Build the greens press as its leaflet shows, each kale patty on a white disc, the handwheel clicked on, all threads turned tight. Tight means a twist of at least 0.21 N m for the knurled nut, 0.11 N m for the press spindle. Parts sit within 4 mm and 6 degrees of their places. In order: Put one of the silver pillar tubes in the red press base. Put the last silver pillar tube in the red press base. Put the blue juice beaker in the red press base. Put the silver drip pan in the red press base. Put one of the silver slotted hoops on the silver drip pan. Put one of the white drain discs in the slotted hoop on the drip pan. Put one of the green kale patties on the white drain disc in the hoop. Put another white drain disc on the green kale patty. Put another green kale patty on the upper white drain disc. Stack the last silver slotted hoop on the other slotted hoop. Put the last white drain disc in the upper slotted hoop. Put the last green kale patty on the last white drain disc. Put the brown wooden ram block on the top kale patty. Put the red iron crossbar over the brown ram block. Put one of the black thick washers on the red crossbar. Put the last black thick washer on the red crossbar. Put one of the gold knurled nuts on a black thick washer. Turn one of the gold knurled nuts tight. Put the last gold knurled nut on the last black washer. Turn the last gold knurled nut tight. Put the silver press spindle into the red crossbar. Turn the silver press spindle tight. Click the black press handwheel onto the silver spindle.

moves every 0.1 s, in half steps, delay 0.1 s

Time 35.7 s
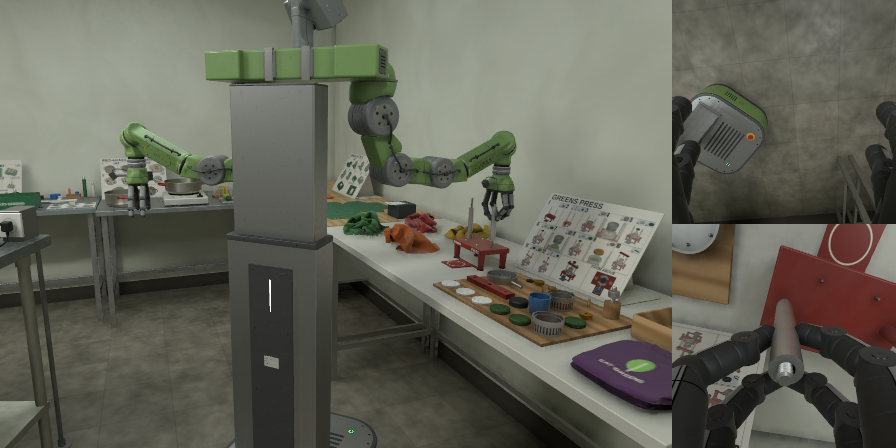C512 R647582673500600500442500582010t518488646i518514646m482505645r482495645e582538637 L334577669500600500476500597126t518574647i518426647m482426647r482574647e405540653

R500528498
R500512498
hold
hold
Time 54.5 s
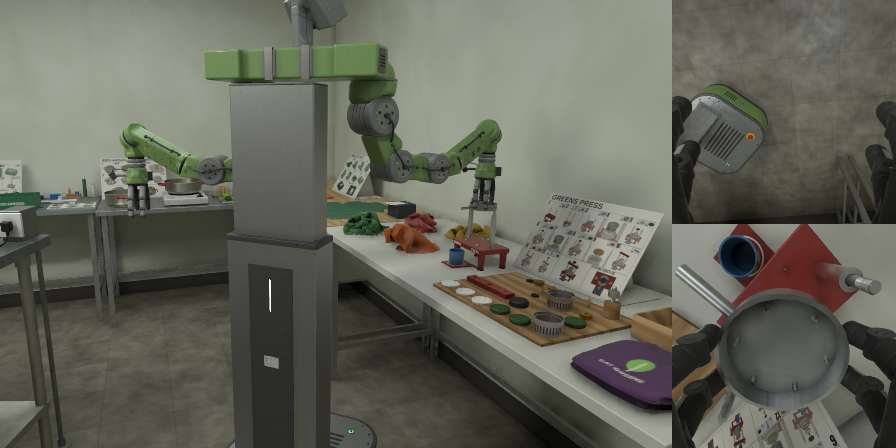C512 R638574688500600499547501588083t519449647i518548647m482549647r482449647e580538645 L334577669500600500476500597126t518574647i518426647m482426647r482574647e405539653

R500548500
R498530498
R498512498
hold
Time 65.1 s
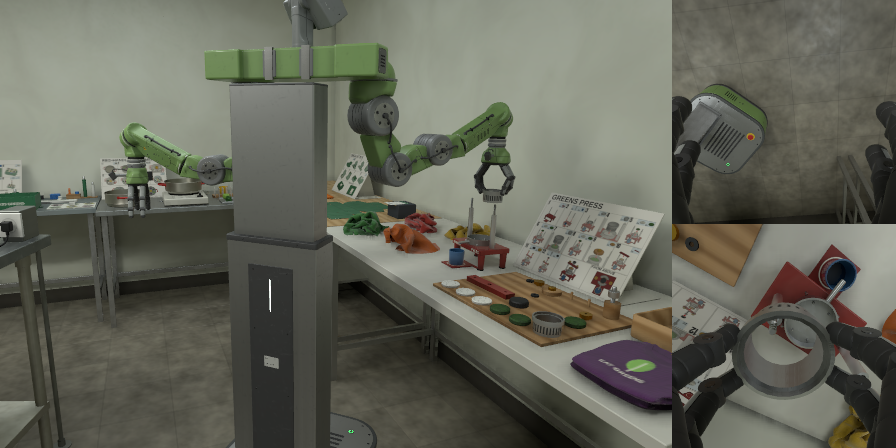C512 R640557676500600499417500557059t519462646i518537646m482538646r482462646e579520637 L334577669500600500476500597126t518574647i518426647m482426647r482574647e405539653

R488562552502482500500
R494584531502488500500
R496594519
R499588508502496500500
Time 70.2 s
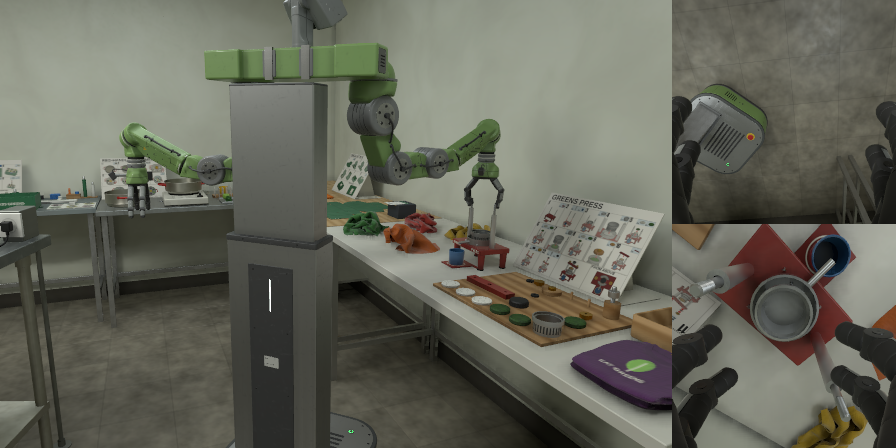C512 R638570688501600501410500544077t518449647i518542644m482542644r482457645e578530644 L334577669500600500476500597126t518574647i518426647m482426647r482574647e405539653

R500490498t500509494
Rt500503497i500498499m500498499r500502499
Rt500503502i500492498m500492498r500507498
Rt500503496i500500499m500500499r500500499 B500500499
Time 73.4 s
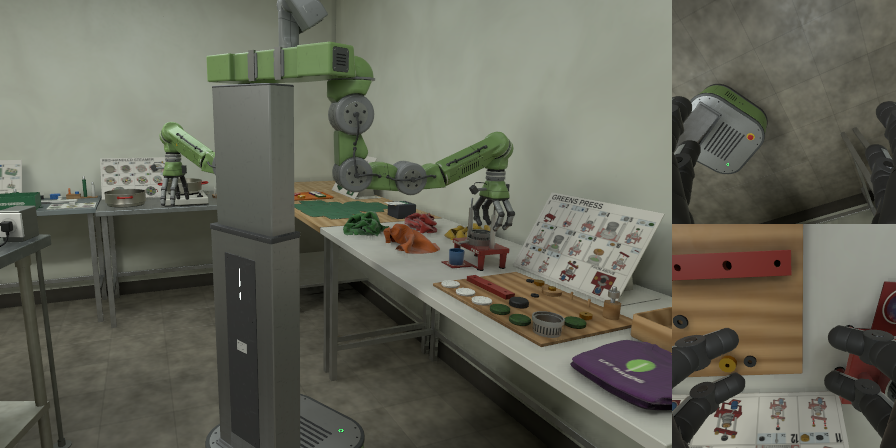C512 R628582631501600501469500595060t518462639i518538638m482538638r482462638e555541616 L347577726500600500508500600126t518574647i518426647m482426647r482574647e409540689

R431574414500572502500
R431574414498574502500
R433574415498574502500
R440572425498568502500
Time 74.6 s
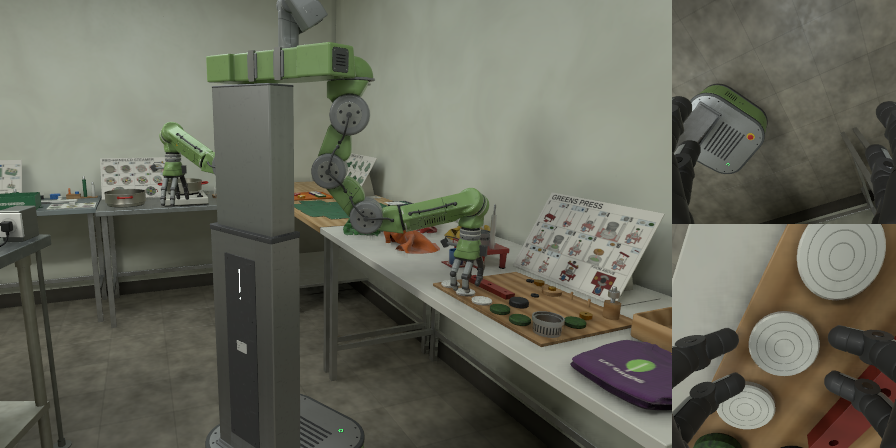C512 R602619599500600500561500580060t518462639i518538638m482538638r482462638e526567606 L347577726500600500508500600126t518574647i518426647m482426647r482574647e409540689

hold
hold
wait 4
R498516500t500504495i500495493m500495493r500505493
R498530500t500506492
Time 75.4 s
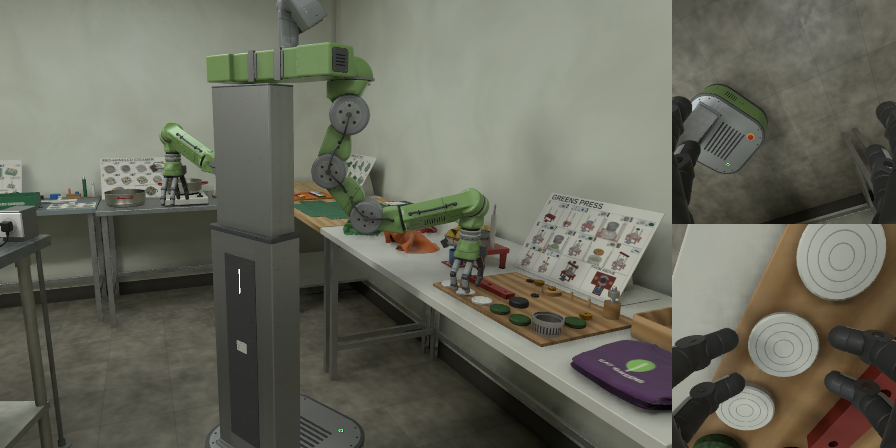C512 R603620599500600500560500580060t518462639i518538638m482538638r482462638e527567606 L347577726500600500508500600126t518574647i518426647m482426647r482574647e409540689

R498530500i500495493m500495493r500505493
R500516500500500500500i500495497m500496497r500504497
Ri500495499m500495499r500505499
Ri500495500
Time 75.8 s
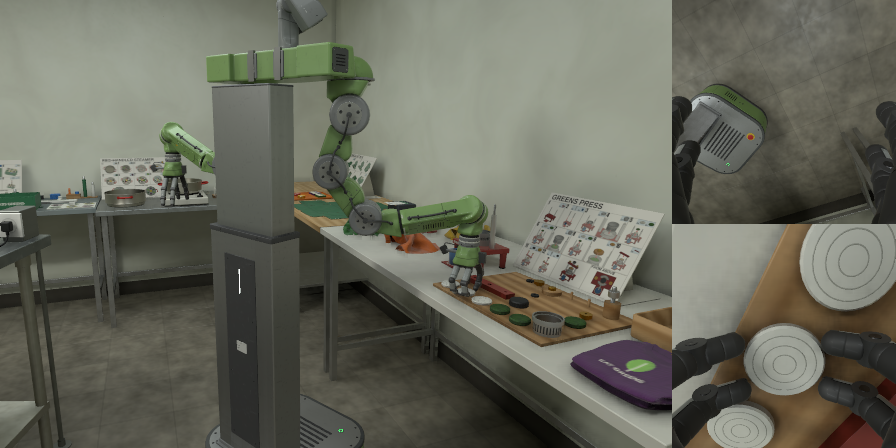C512 R602625599500600500560500580047t518468631i518531631m482531631r482469631e526568606 L347577726500600500508500600126t518574647i518426647m482426647r482574647e409540689

Rt500502500i500495500m500495500r500505500
Rt500503500i500499500m500495500r500501500
Rt500504500m500500499r500501500
Rt500498500i500499499m500499499r500501499
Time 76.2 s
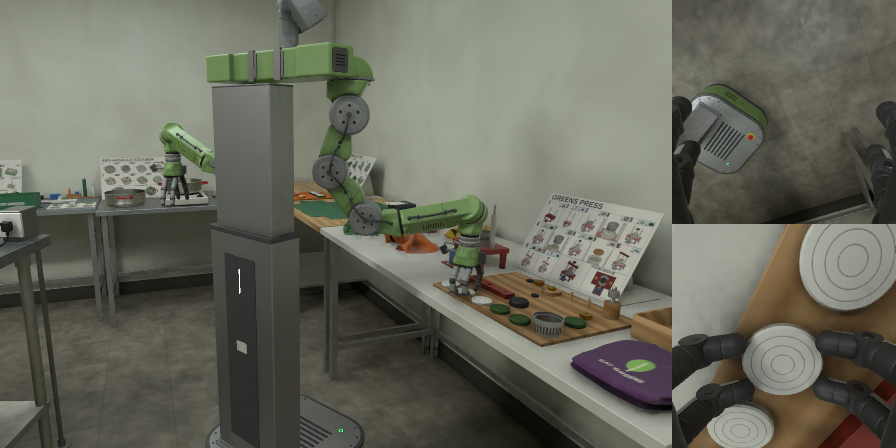C512 R602624599500600500560500580043t518469631i518528631m482528631r482471631e526568606 L347577726500600500508500600126t518574647i518426647m482426647r482574647e409540689

Rt500501500i500495498m500495498r500505498
Rt500502500i500493498m500493498r500507498
hold
R500492500t500503499
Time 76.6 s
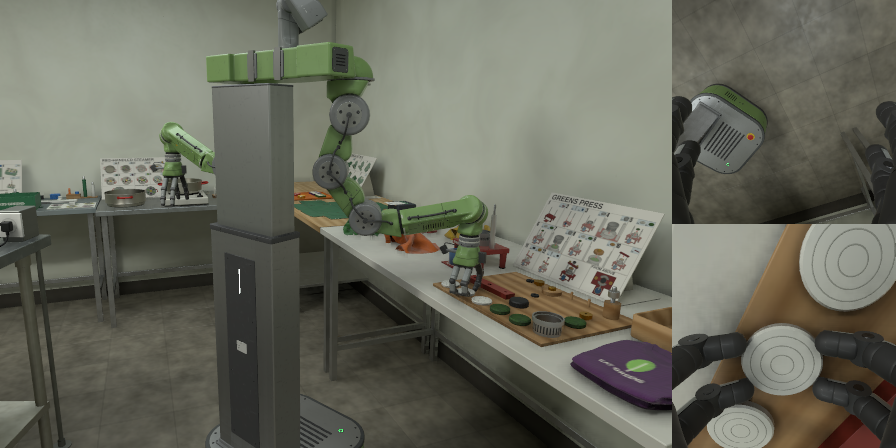C512 R602624599500600500560500580043t518469631i518528631m482528631r482470631e526568606 L347577726500600500508500600126t518574647i518426647m482426647r482574647e409540689

R500482500
R503462506500494500500r500508497
R508446517500488500500
R519434542500472500500
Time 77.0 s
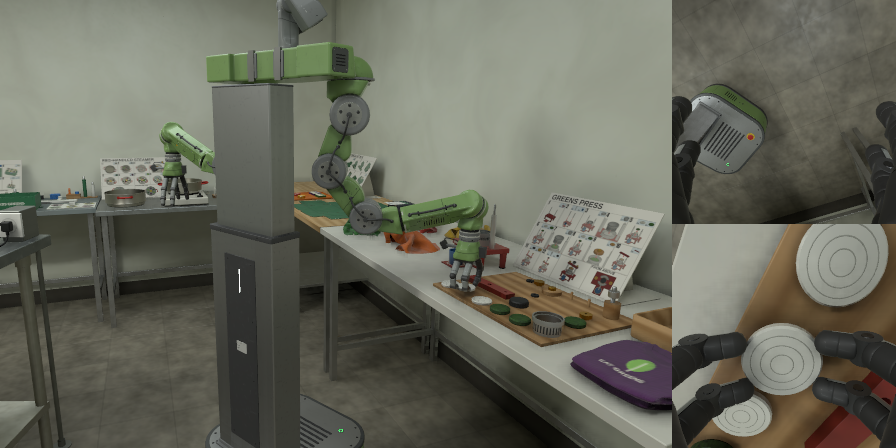C512 R603619600500600500558500581043t518469631i518527631m482528631r482470631e526567606 L347577726500600500508500600126t518574647i518426647m482426647r482574647e409540689

R528432567500456502500
R537430588500444502500
R542430598500438500500
R543428602502436500500
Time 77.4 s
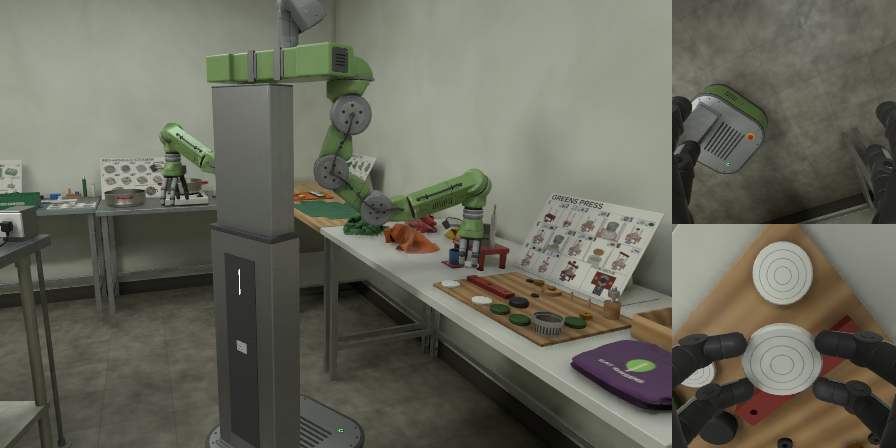C512 R608605615500600500530500596042t518469631i518528631m482528631r482470631e533562608 L347577726500600500508500600126t518574647i518426647m482426647r482574647e409540689

R543428602502438500500
R542428600502440500500
R543426602500442500500
R542426600500444500500
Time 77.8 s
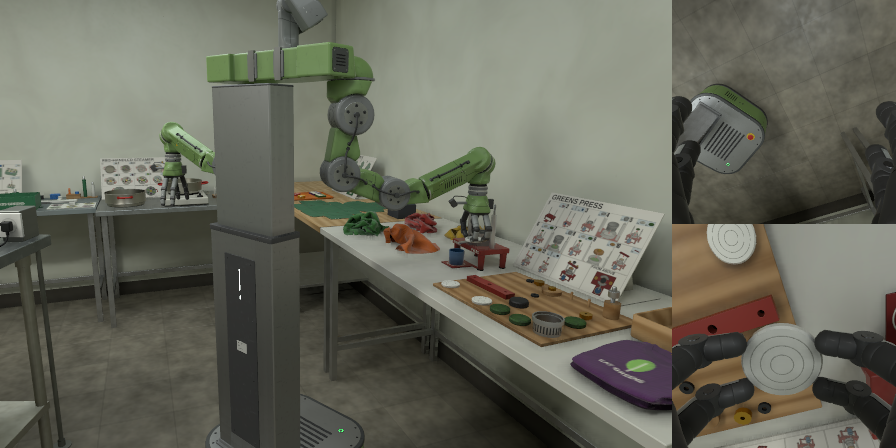C512 R617590636500600500485500599042t518469631i518528631m482528631r482470631e545551615 L347577726500600500508500600126t518574647i518426647m482426647r482574647e409540689

R543428602502444500500
R542428600502446500500e557424554 Le500502500
R540428600502448500500
R543434602502448500500
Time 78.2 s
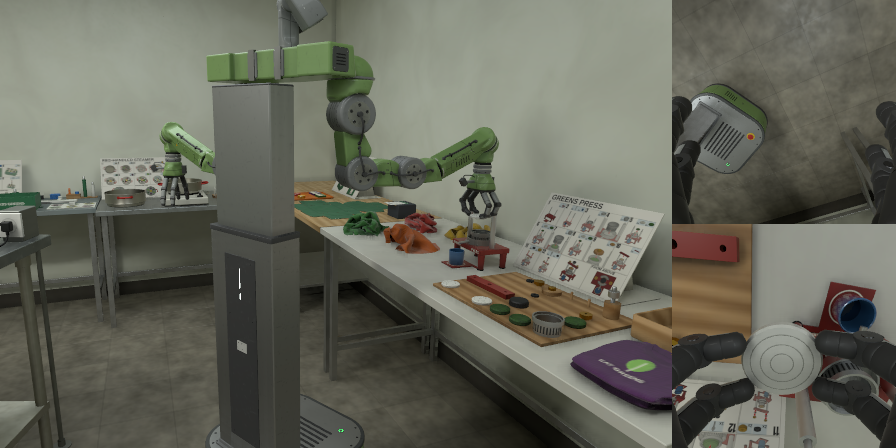C512 R626575658499600499449501586043t518469631i518528631m482527631r482471631e557537626 L347577726500600500508500600126t518574647i518426647m482426647r482574647e409540689

R543450606502446500500
R542474600502450498500
R539504590502456498500
R530530567504468498500
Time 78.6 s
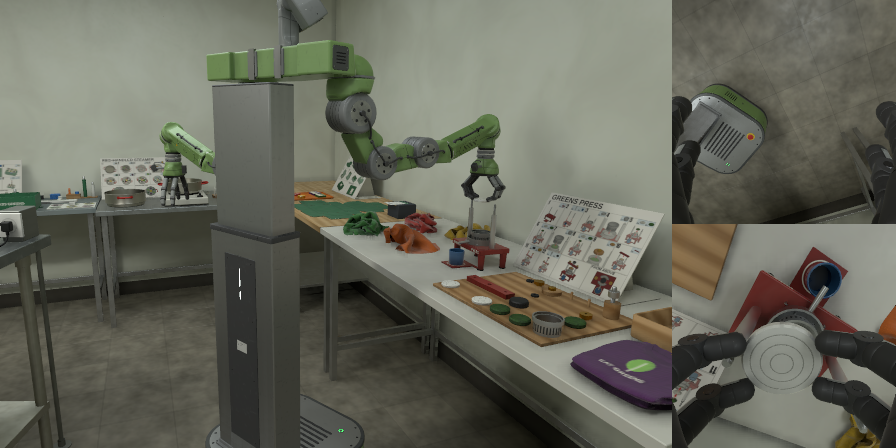C512 R634567679499600499421500562043t518469631i518528631m482527631r482471631e569522640 L347577726500600500508500600126t518574647i518426647m482426647r482574647e409540689

R519546544504478498500
R511546521
R505534507502496498500
R502520498
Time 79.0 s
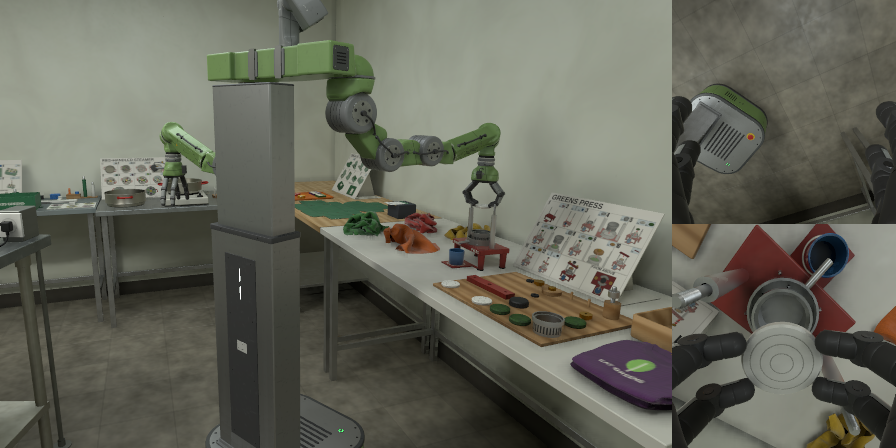C512 R638575689499600499413500550043t518469631i518528631m482527631r482471631e574522646 L347577726500600500508500600126t518574647i518426647m482426647r482574647e409540689

R500510496
hold
hold
hold
hold
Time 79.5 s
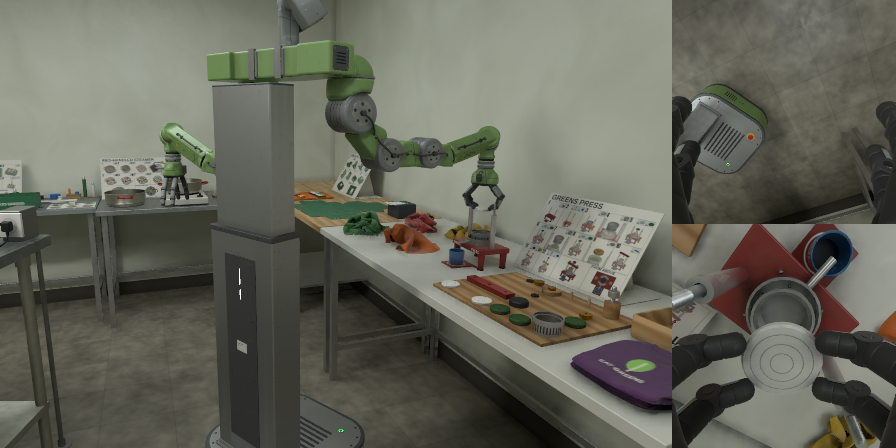C512 R638577689500600500413500550043t518469631i518528631m482527631r482471631e574523646 L347577726500600500508500600126t518574647i518426647m482426647r482574647e409540689

hold
R500498496
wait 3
R498514498
R498532498
R498554498
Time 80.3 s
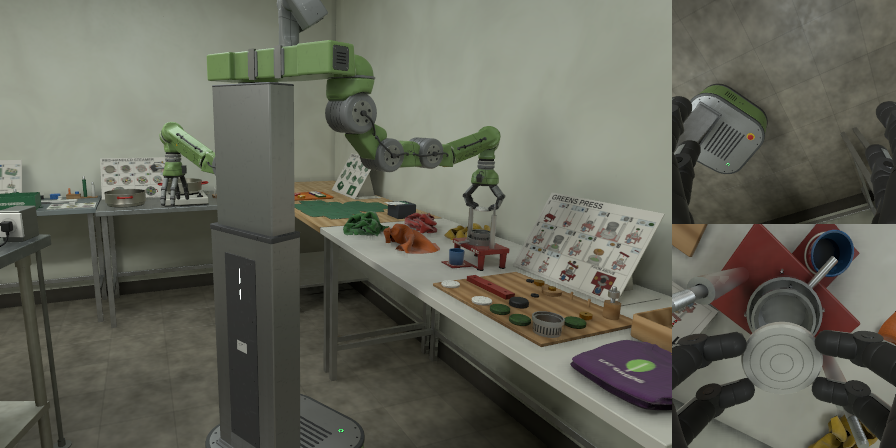C512 R638578688500600500413500550043t518469631i518528631m482527631r482471631e574524646 L347577726500600500508500600126t518574647i518426647m482426647r482574647e409540689

R500566498
R500568498
R500560498
R498544498
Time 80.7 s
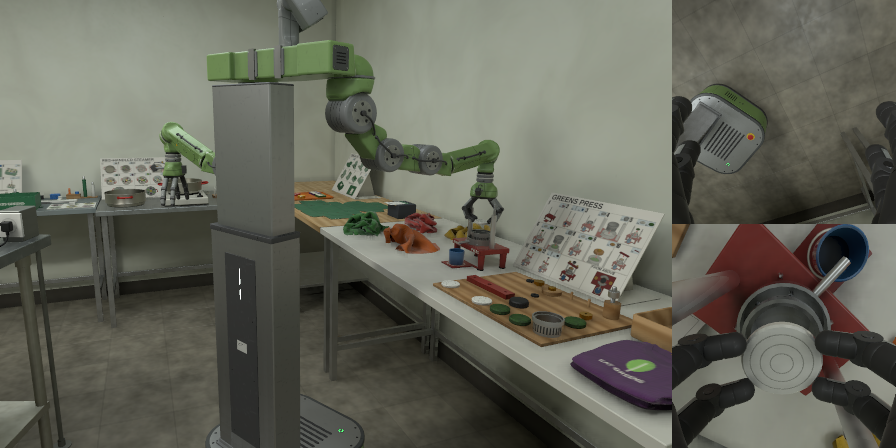C512 R638591688500600499413500550043t518469631i518528631m482527631r482471631e573529646 L347577726500600500508500600126t518574647i518426647m482426647r482574647e409540689

R498528496
R500512498i500493497r500506498
hold
R498498498
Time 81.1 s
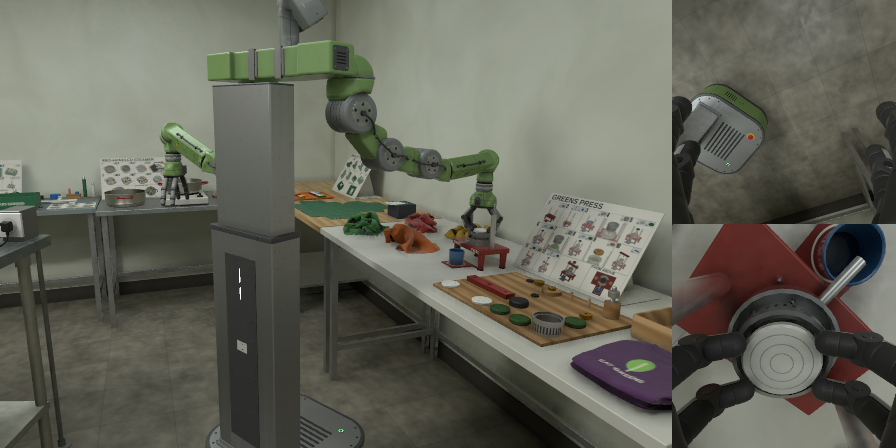C512 R638598688500600500413500550043t518469631i518528631m482527631r482471631e573532646 L347577726500600500508500600126t518574647i518426647m482426647r482574647e409540689

hold
hold
R500498498t500502499i500495498m500496499r500505499
R500496498t500501500i500498500m500499500r500502500
R500494498t500500501i500501500m500501500r500499500
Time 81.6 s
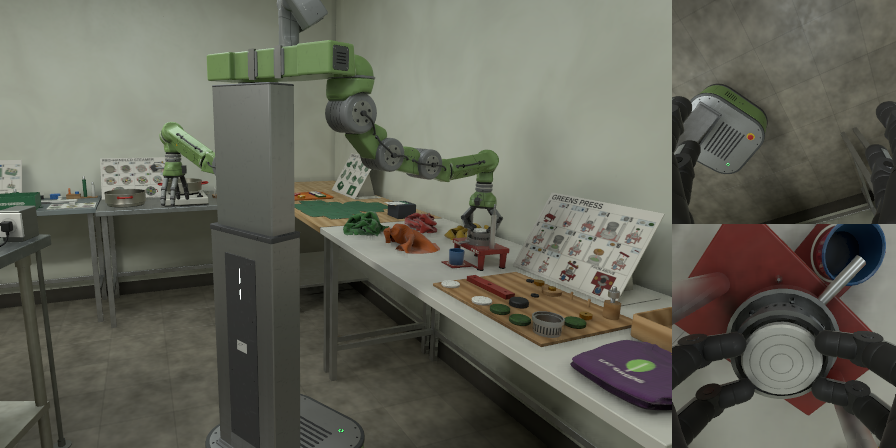C512 R638597689500600500413500550043t518469631i518528631m482527631r482470631e573532646 L347577726500600500508500600126t518574647i518426647m482426647r482574647e409540689

R500490496t500498502i500502500m500502500
R500476496t500498503i500503500m500503500r500497500
R500456498t500495506i500509505m500509505r500493505
R500430498i500508506m500509506r500493506
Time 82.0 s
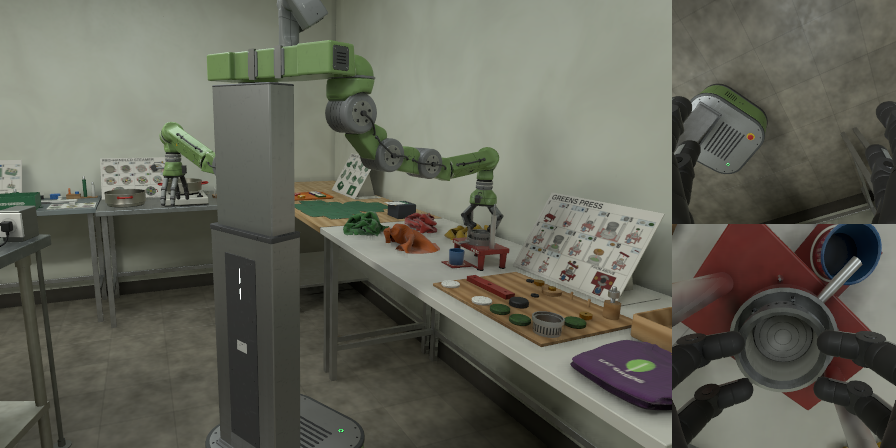C512 R638594688500600500413500550047t518467634i518530631m482529631r482469631e573531646 L347577726500600500508500600126t518574647i518426647m482426647r482574647e409540689

R498412498t500498502r500495505
R497398492
R496398484500504500500t500500499
R493416463500514502500
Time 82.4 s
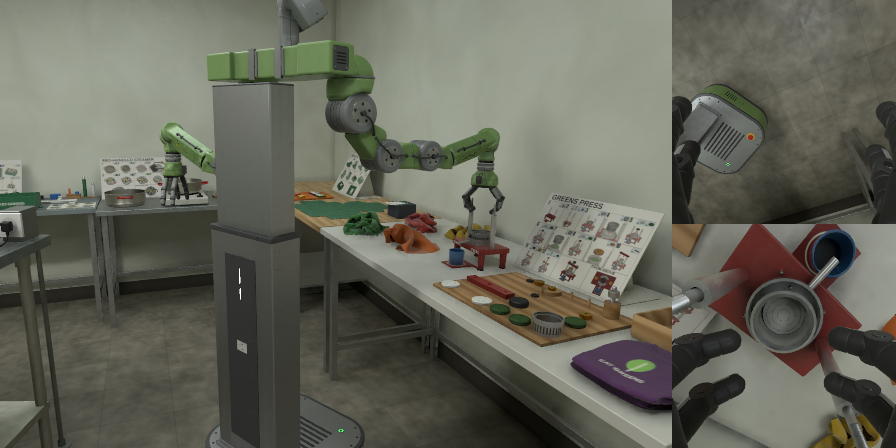C512 R638576688501600500413500550057t518464637i518537637m482537637r482463637e573525646 L347577726500600500508500600126t518574647i518426647m482426647r482574647e409540689

R492442436500524502500t500499500
R489474407500536502500
R484500383498546502500
R482528371498552502500
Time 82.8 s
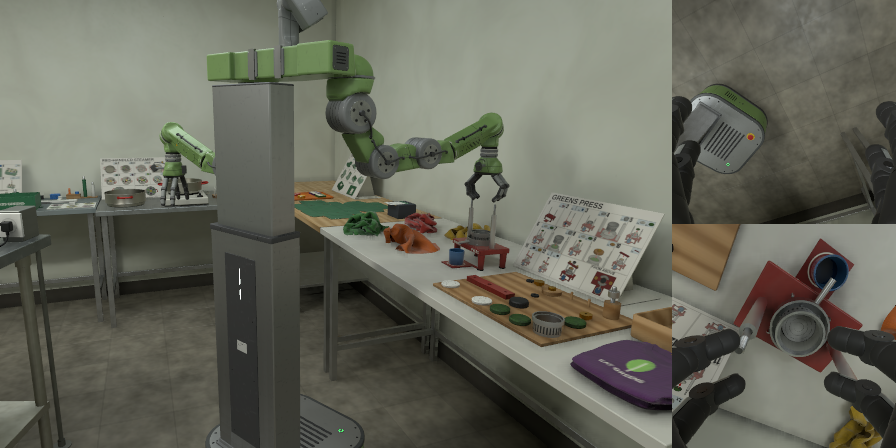C512 R636566674501600501425500566058t518463637i518537637m482537637r482463637e571523639 L347577726500600500508500600126t518574647i518426647m482426647r482574647e409540689

R482546371498554502500
R482556371498554502500
R483556373498556502500e462546438 Le500502500
R483558373498556500500e464546440
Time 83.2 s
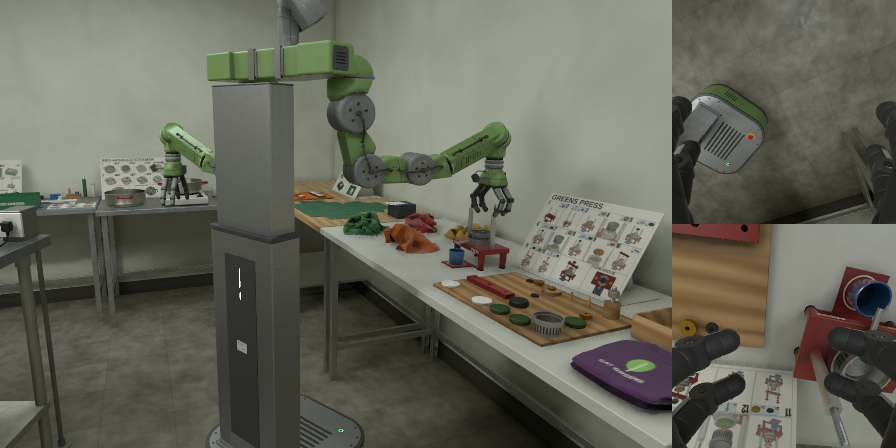C512 R633575648500600501454500589058t518463637i518537637m482537637r482463637e564534625 L347577726500600500508500600126t518574647i518426647m482426647r482574647e409540689

R483558373498556500500e463544446
R481556373498558500500e468548450 Le500500500
R481554375500560502500
R483556375500560502500
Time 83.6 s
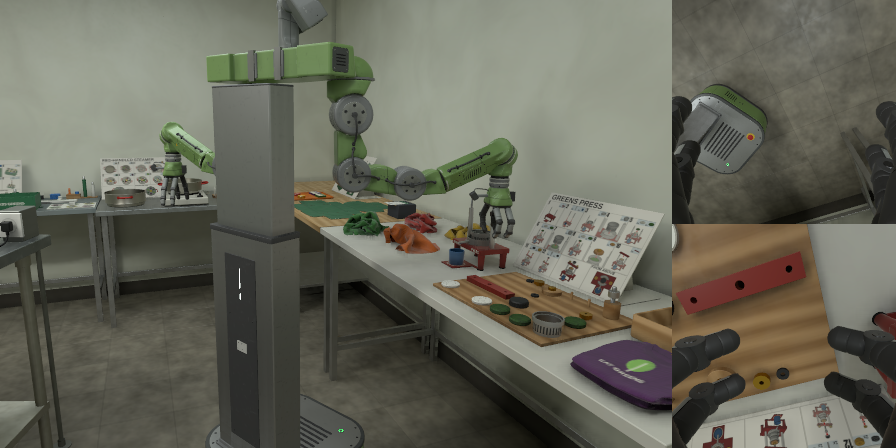C512 R629586622500600500494500600058t518463637i518537637m482537637r482463637e556544614 L347577726500600500508500600126t518574647i518426647m482426647r482574647e409540689

R483554375498560500500
R481556375498560500500
R481556375498560500500
R479556378498560500500
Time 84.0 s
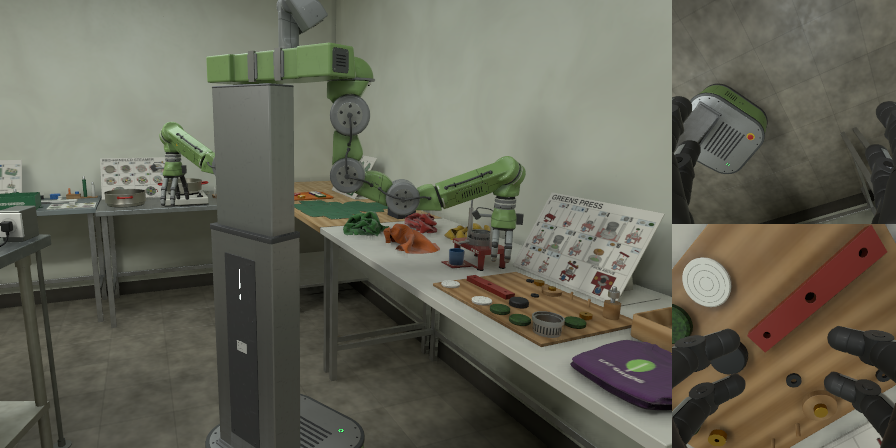C512 R626598597500600501537499593058t518463637i518537637m482537637r482463637e552553604 L347577726500600500508500600126t518574647i518426647m482426647r482574647e409540689

R475554380498560500500
R470550389498556500500
R468546403498548500500
R471546429498538498500
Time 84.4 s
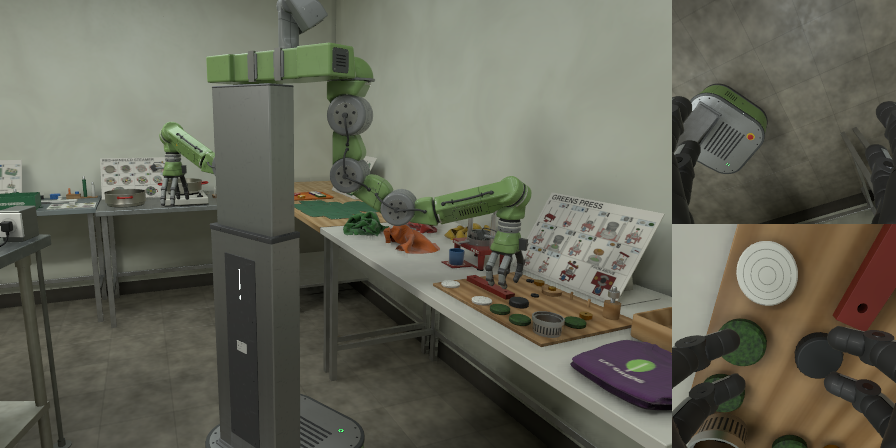C512 R621609573499600501571500570058t518463637i518537637m482537637r482463637e549559596 L347577726500600500508500600126t518574647i518426647m482426647r482574647e409540689

R476546455498526498500e483512490
R483540476498514500500
R491528491500506500500
R496516497
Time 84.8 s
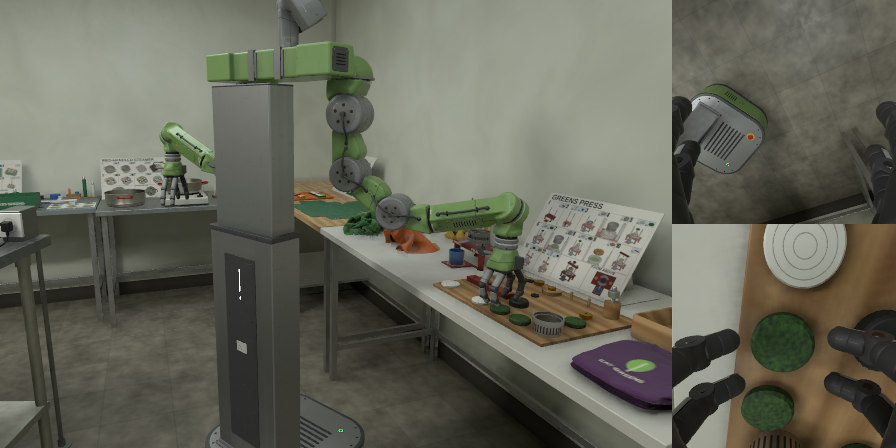C512 R617618564500600500582500558058t518463637i518537637m482537637r482463637e546561593 L347577726500600500508500600126t518574647i518426647m482426647r482574647e409540689

R498504500
hold
hold
hold
hold
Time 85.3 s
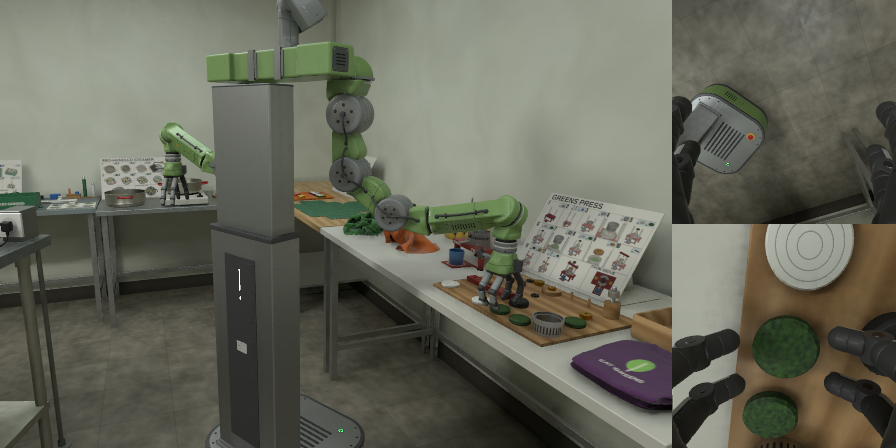C512 R616619564500600500582500557058t518463637i518537637m482537637r482463637e546562593 L347577726500600500508500600126t518574647i518426647m482426647r482574647e409540689

R500500502
hold
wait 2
R500518500t500504496i500495494m500494494r500505494
R500534500t500505494
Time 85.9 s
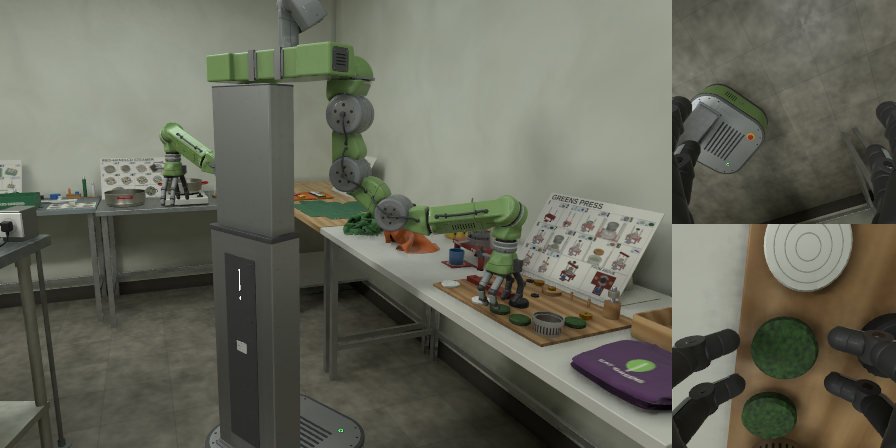C512 R616619564500600500582500557058t518463637i518537637m482537637r482463637e545562593 L347577726500600500508500600126t518574647i518426647m482426647r482574647e409540689

R500532500t500504494i500495494r500505494
R500516500i500496498m500496498r500504498
R500506500t500501499i500496499m500496499r500505499
Ri500495500m500495500r500505500
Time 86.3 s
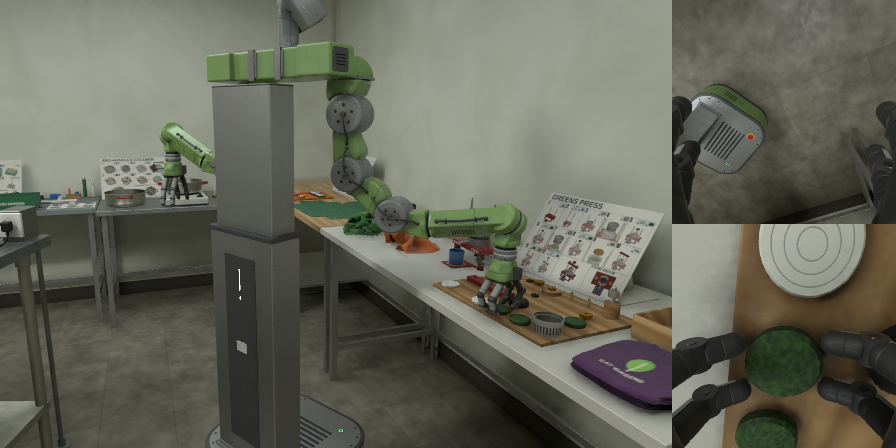C512 R616624564500600500582500557047t518468631i518531631m482531631r482469631e545564593 L347577726500600500508500600126t518574647i518426647m482426647r482574647e409540689

Rt500502500i500495500m500495500r500505500
Rt500503500i500495500m500495500r500501500
Rt500503500i500501500m500501500
Rt500506500i500501500
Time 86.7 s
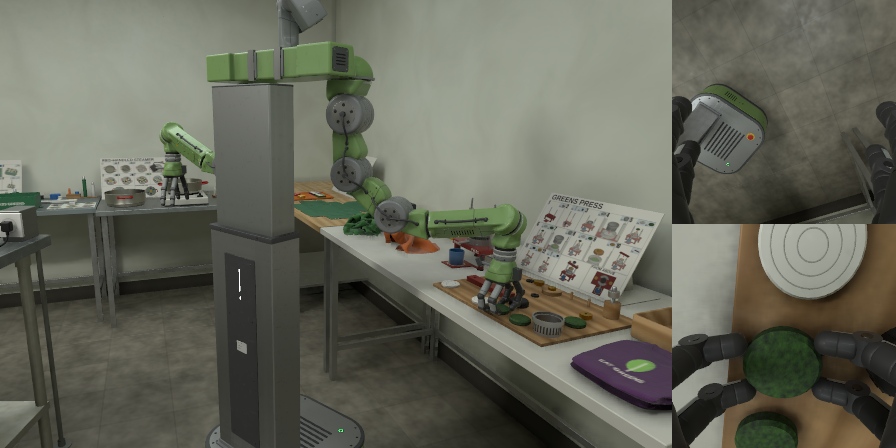C512 R616625564500600500582500557041t518470631i518527631m482527631r482472631e545564594 L347577726500600500508500600126t518574647i518426647m482426647r482574647e409540689

Rt500503499i500496498m500496498r500505498
Ri500494498m500494498
R500498500
R500488500
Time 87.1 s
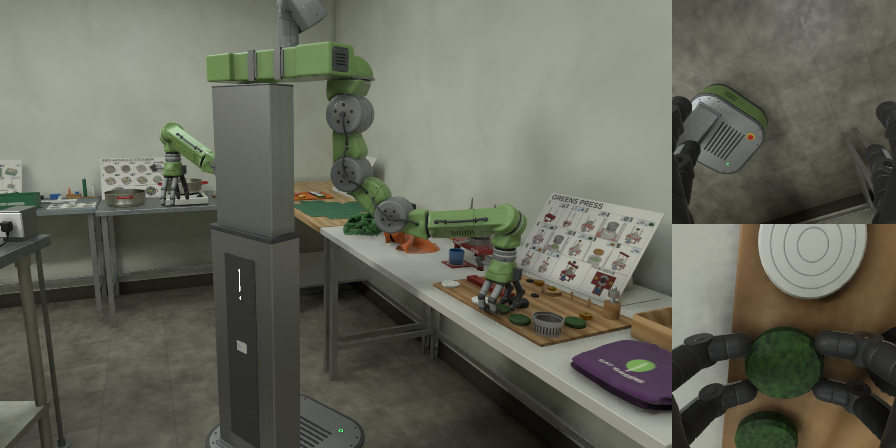C512 R616625564500600500582500557039t518472631i518527631m482527631r482473630e545564594 L347577726500600500508500600126t518574647i518426647m482426647r482574647e409540689

R502474502i500496499
R507456509500494500500
R515444522500486500500
R526440551500470500500
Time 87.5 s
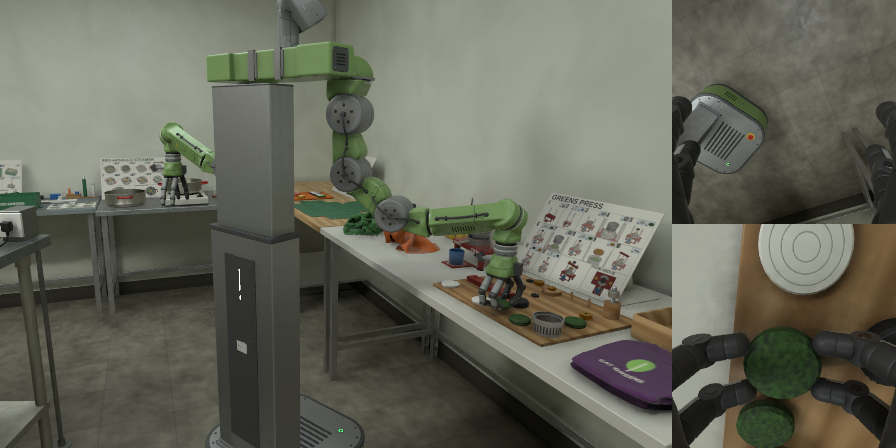C512 R617620565500600500581500559039t518471631i518526630m482526631r482472630e546563594 L347577726500600500508500600126t518574647i518426647m482426647r482574647e409540689

R534442578500456500500
R534442601500446500500
R528442611500442502500
R522442616500440502500
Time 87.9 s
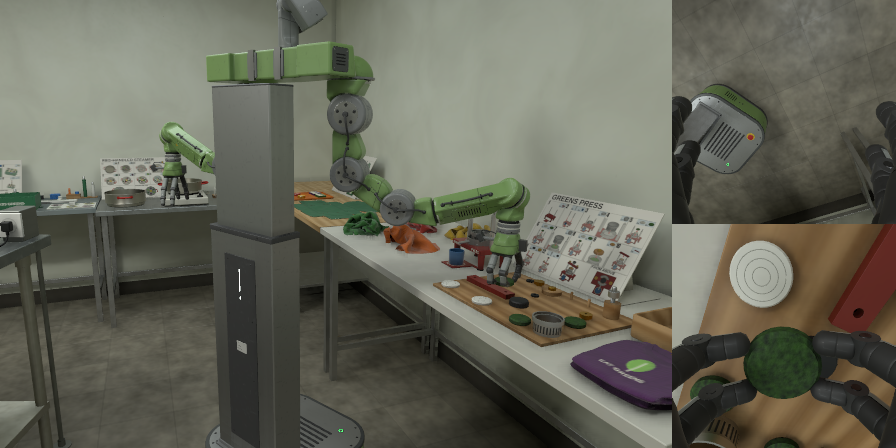C512 R623608579501600500562500579039t518471631i518526630m482526631r482472630e549558598 L347577726500600500508500600126t518574647i518426647m482426647r482574647e409540689

R518442617500442500500
R516442617502442500500
R516442615502442500500
R516442615502440500500
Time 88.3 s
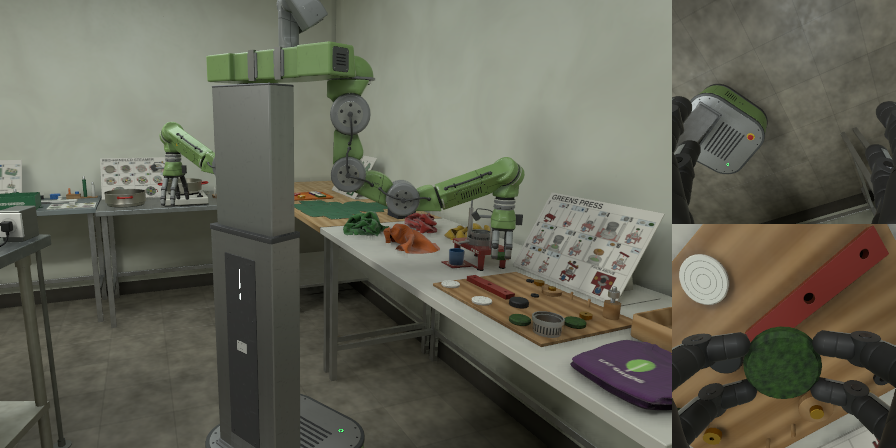C512 R627596604500600499524501597039t518471631i518526630m482526631r482472630e552552606 L347577726500600500508500600126t518574647i518426647m482426647r482574647e409540689

R516442615502442502500
R516442615502444502500
R516442615502444500500
R516442615500444500500
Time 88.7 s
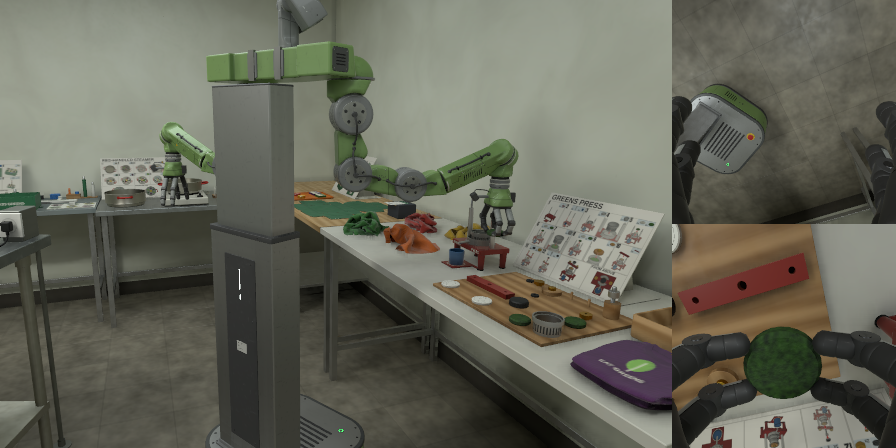C512 R630584628500600500482500598039t518471631i518526630m482526631r482472630e558543615 L347577726500600500508500600126t518574647i518426647m482426647r482574647e409540689

R516442615500446500500
R516440615502448500500
R516444615502448500500
R517458619502448500500
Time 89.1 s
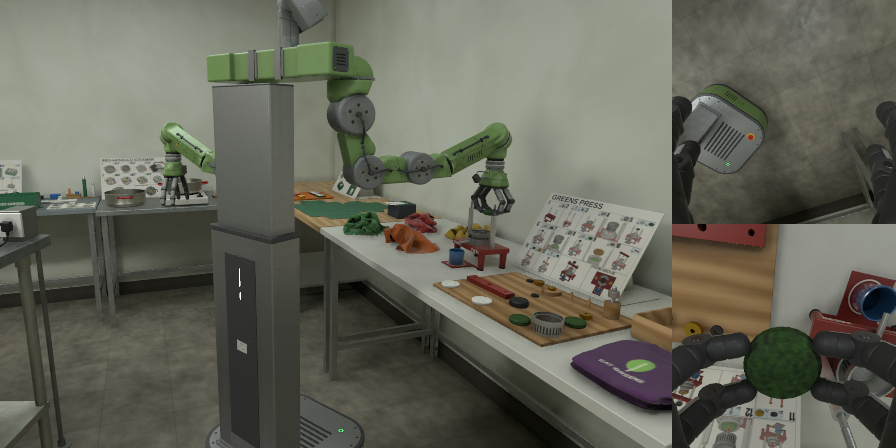C512 R633572652500600499446501584039t518471631i518526630m482526631r482472630e565532626 L347577726500600500508500600126t518574647i518426647m482426647r482574647e409540689

R517476619502448500500
R515498607502452498500e525468559
R511518593504460498500e518478552
R508546567504472498500
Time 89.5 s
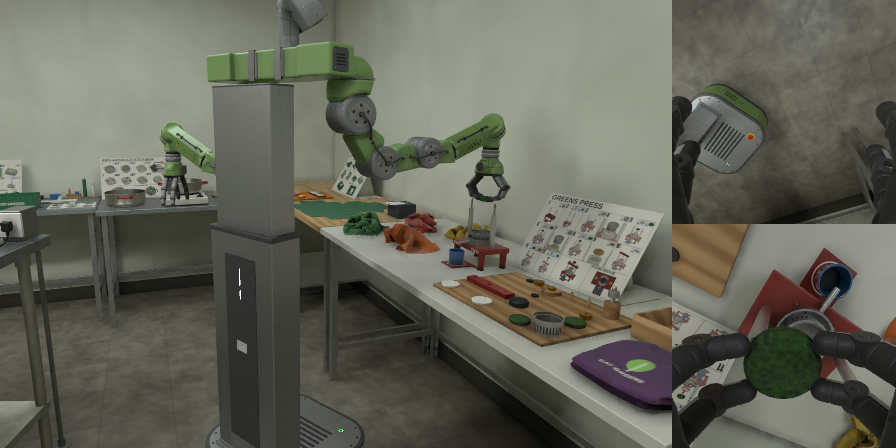C512 R637567677499600499419500559039t518471631i518526630m482526631r482472630e572522640 L347577726500600500508500600126t518574647i518426647m482426647r482574647e409540689

R505568542502482498500
R504574520502490498500
R503568508
R502550500
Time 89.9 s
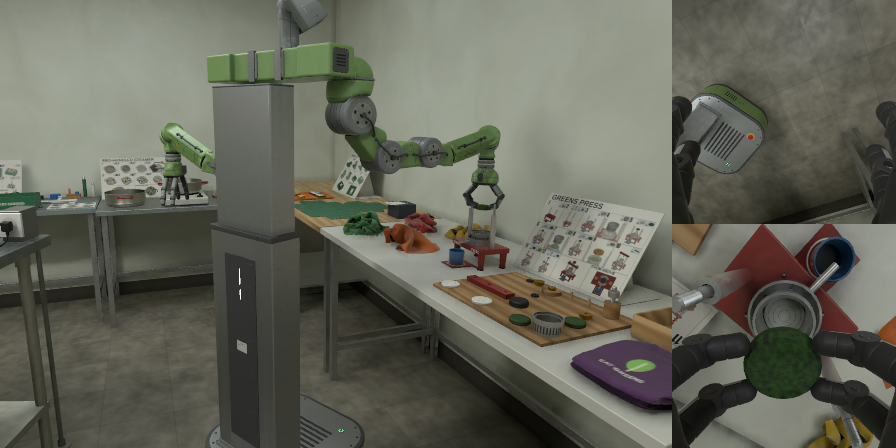C512 R638578688500600499411500545039t518471631i518526630m482526631r482472630e574524646 L347577726500600500508500600126t518574647i518426647m482426647r482574647e409540689

R500532498502500500500
R500514498
hold
hold
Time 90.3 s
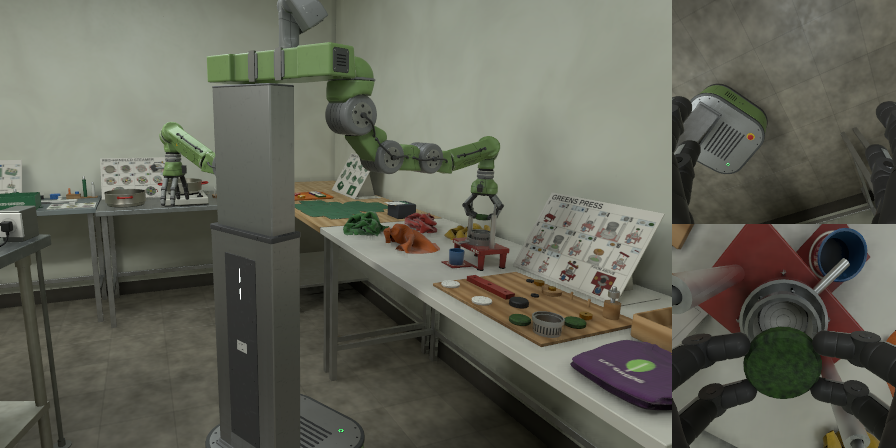C512 R638586689500600500410500545039t518471631i518526630m482526631r482472630e574527646 L347577726500600500508500600126t518574647i518426647m482426647r482574647e409540689

hold
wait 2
R499500494
hold
hold
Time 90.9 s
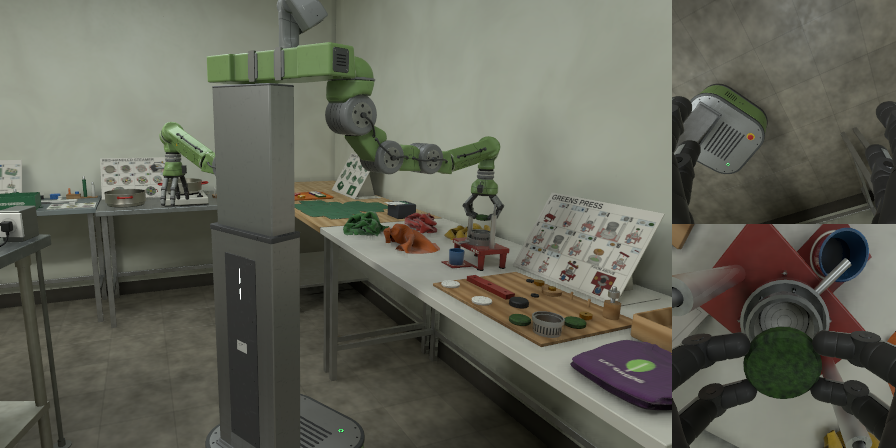C512 R638586688500600500411500545039t518471631i518526630m482526631r482472630e574528646 L347577726500600500508500600126t518574647i518426647m482426647r482574647e409540689

hold
R498512498
R498528498
R496542498
R498546498
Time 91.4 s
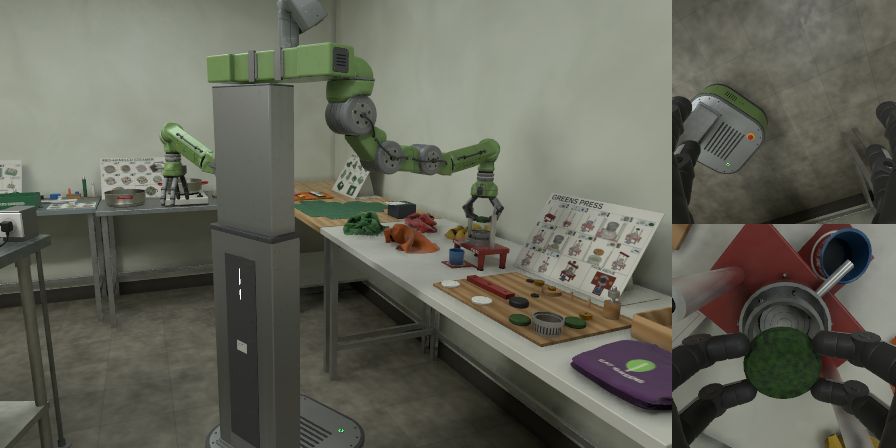C512 R638589688500600500411500545039t518471631i518526630m482526631r482472630e573529646 L347577726500600500508500600126t518574647i518426647m482426647r482574647e409540689

R498538498
R500524498
R500510498
hold
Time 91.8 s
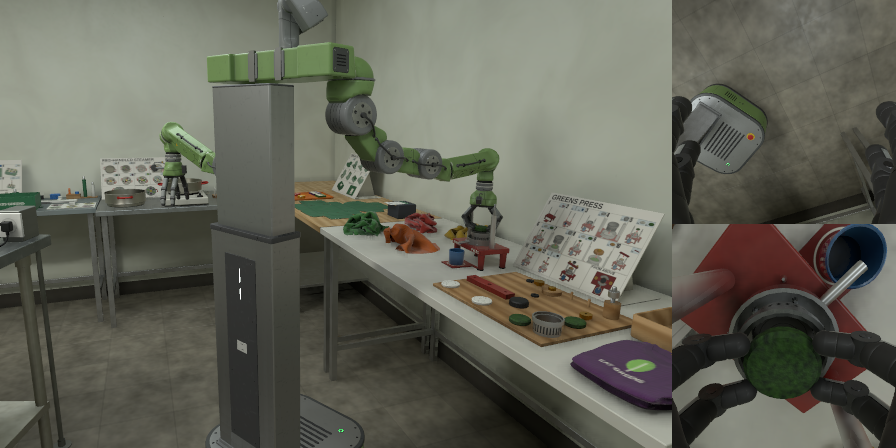C512 R638597688500600500411500545039t518471631i518526630m482526631r482472630e573532646 L347577726500600500508500600126t518574647i518426647m482426647r482574647e409540689

hold
Ri500498499m500497499r500503499
R500496498t500501500i500499500m500499500r500501500
R500494498t500499500i500501500m500501500r500499500
R500488498t500498500i500501500
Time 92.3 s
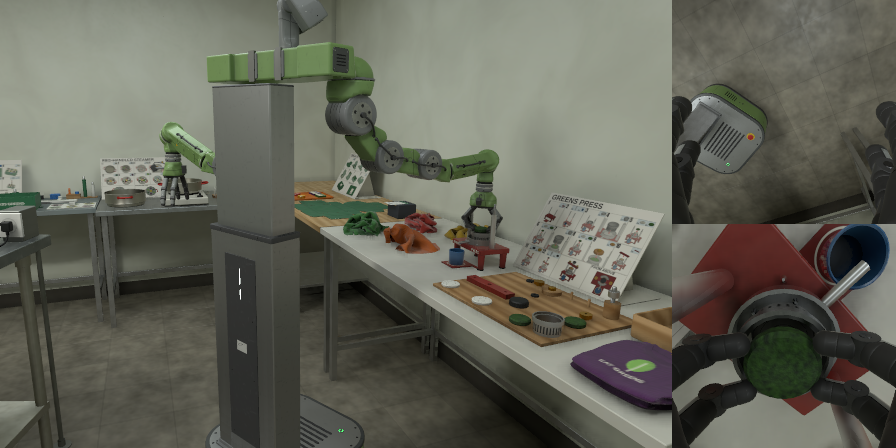C512 R638597688500600500411500545039t518471631i518526631m482526631r482472631e573532646 L347577726500600500508500600126t518574647i518426647m482426647r482574647e409540689

R498476498t500497500i500502500m500502500r500498500
R500456498t500497500i500503500m500503500r500497500
R498432496t500496503i500507503m500507503r500494504
R497412494t500493508i500510508m500510508r500492508
